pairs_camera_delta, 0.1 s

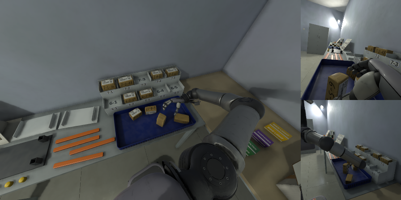R 126 73 650, -45 88 17, -89 -44 -9, 68, tips 12 -1 105, 18 79 106, 3 79 105, -11 80 102. Base. Head -29 52. Camera 686, 0 -62 -79

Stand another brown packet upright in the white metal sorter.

position x=-12 y=+9 z=+48 rotation rx=-24.0 ry=+9.1 rz=+6.9 grip=+1 thumb thumb_x=+0 thumb_y=+0 thumb_z=+0 index index_x=+0 index_y=+0 index_z=+0 middle middle_x=+0 middle_y=+0 middle_z=+0 ring ring_x=+0 ring_y=+0 ring_z=+0 | base forward=+0 left=+0 turn_left=+0.0
